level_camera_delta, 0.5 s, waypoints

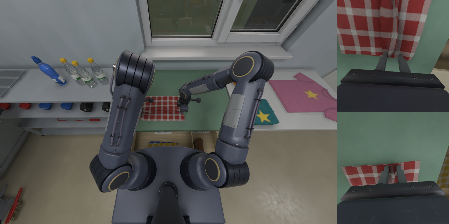R 102 705 409, 0 100 0, 0 0 -100, 21. L -188 697 399, 0 100 7, 0 7 -100, 30. Base. Head 0 60. Camera 1481, 0 87 50, 100 0 0

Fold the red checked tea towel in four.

R500503493500500500516 L500499490501500500522 B500500500
